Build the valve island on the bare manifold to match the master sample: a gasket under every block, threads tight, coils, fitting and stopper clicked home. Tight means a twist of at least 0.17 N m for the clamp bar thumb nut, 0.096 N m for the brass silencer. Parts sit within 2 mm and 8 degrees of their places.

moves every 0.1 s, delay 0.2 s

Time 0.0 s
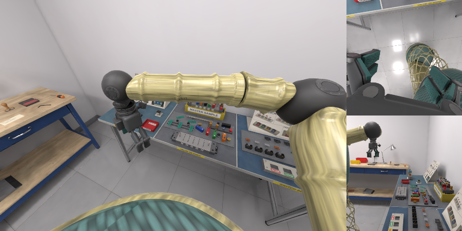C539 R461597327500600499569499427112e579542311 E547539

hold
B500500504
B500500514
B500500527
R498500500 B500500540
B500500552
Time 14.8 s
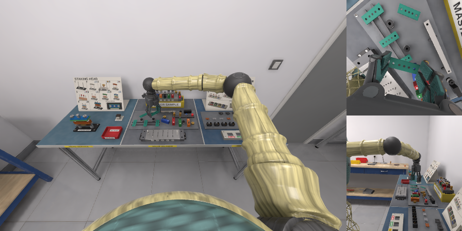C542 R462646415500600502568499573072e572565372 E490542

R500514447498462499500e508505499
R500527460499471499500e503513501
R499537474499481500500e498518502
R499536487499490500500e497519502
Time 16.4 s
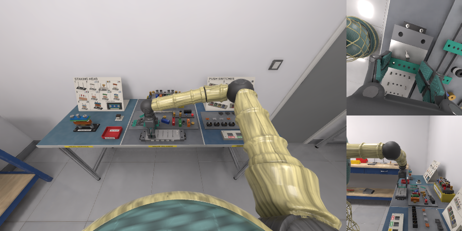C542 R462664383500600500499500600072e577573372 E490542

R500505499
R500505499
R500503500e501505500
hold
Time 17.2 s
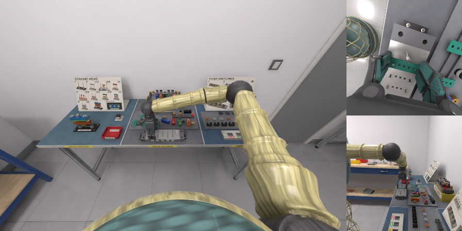C542 R462666383500600500499500600072e577576372 E490542

R500501500500500500500
hold
R499494500
R499484500
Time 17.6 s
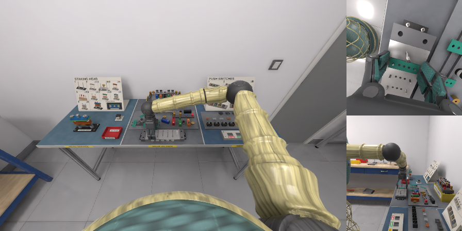C542 R462667383500600500499500600079e577576372 E490542

R494473504e497488500
R486465510e489485501
R474467518500500500503e476487503
R463477526e465491504
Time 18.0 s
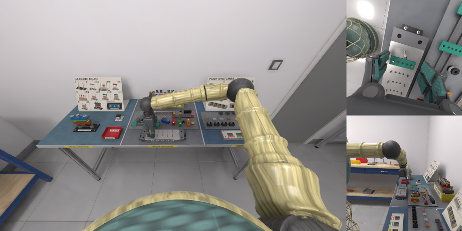C542 R461661384500600500499500600079e577572372 E490542

R457489531e455499505
R455495534e452504504
R455502534e450507502
R455509532e449512500
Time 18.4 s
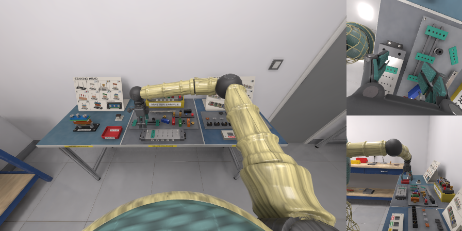C542 R447650395500600500499500600082e563568374 E490542

R459517530501500500500e450518499
R466526525e458520497
R476531518e468521497
R488528509e484517498
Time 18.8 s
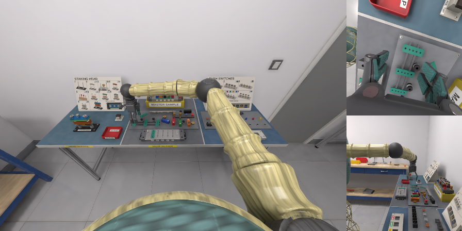C542 R428653409500600499499501600082e541574374 E490542

R496518504e494510499
R500510500
hold
hold
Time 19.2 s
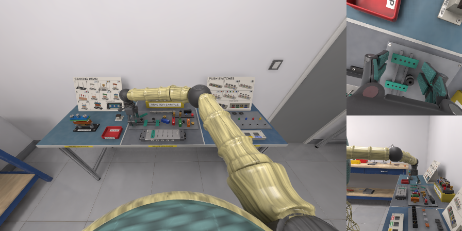C542 R421665414500600499499501600082e531581373 E490542

hold
R500505500
R500511500
R500512500
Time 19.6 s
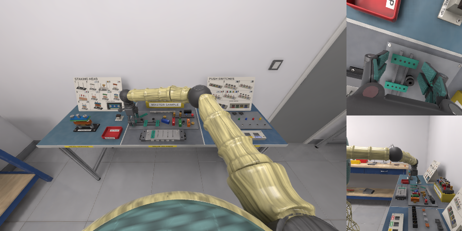C542 R421665414500600500499500600082e531581373 E490542

R500509500
R500504499
R500501499
hold
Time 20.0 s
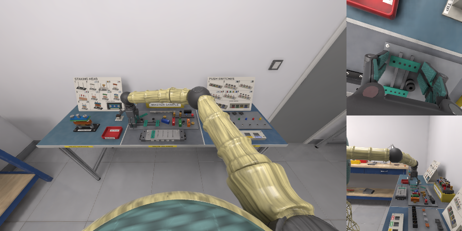C542 R421670414500600500499500600082e531583373 E490542

R500500500500500500486
hold
hold
hold
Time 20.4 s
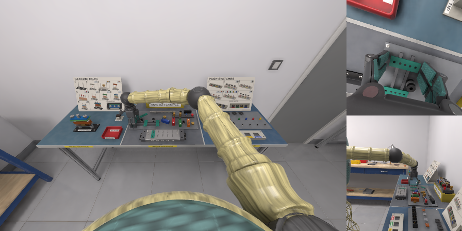C542 R421670414500600500499500600074e531583373 E490542

hold
R500499500500500500495
hold
R500500500
hold
R500498500
R501488499e504495502
R505476496e509488503
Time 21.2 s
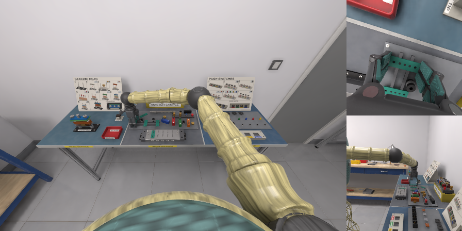C542 R421670414500600500499500600072e531583373 E490542

R515466490e522480503
R527461484e535475504
R539467477e547475503
R547477472e555482501
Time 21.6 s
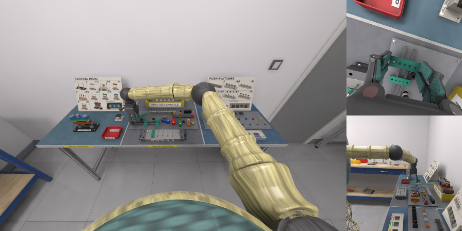C542 R426659411500600501499499600072e536578374 E490542

R552488469e557489499
R553493469e557489496
R553501468e554494494
R552507469e552499492
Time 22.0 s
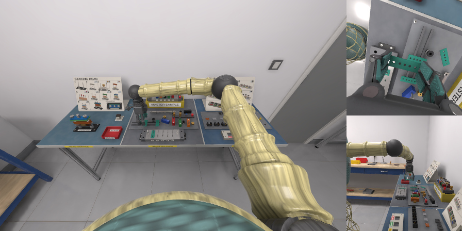C542 R443650401499600501499499600072e559569374 E490542

R548516472e548503491
R540525476e539509492
R526528484e524512495
R512525493e508514499
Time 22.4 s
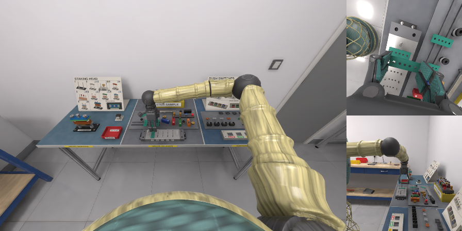C542 R467653387499600501499499600072e581567371 E490542

R503516497
hold
hold
R500499500
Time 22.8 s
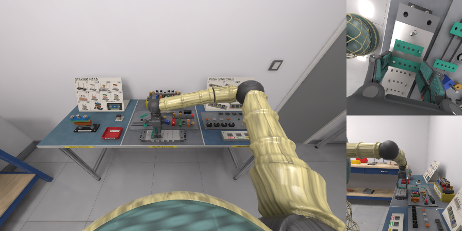C542 R472664383500600500499500600072e588574369 E490542

hold
R499502500
R500504500501499500500
R500505500
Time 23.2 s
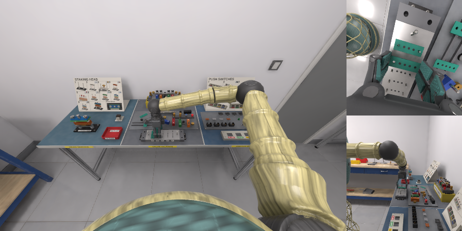C542 R472664384500600500499500600072e587574370 E490542

R500504499500500500500
R499504499
R499505500
R500505500
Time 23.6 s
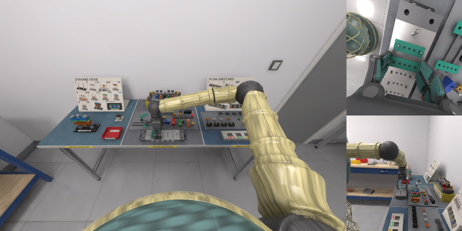C542 R472665383500600500499500600072e587575370 E490542

R500504500
R500502500
hold
hold
